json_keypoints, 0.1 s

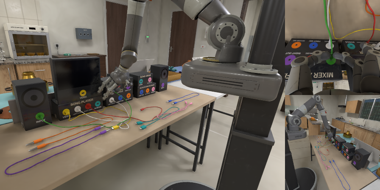R 641 -41 116, 46 -6 -88, 24 97 5, 6, tips 0 -18 158, 30 93 177, 0 11 161, -30 94 177. Base. Camera -7 718 437, 47 -82 -32, -86 -51 4
{"arm": {"points": [585.2, -33.2, 222.3, 637.6, -53.3, 115.4, 643.6, -28.4, 116.8], "thumb": [0.0, -18.0, 158.1], "index": [30.3, 93.3, 176.8], "middle": [0.0, 11.1, 161.5], "ring": [-30.3, 94.3, 176.8]}, "base": [0.0, 0.0, 0.000]}

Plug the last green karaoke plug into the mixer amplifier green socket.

{"arm": {"points": [589.6, -36.2, 222.2, 643.0, -52.6, 115.5, 647.4, -33.1, 116.5], "thumb": [0.0, -5.8, 150.2], "index": [30.3, 94.3, 176.0], "middle": [0.0, -6.0, 151.5], "ring": [-30.3, 94.2, 176.9]}}
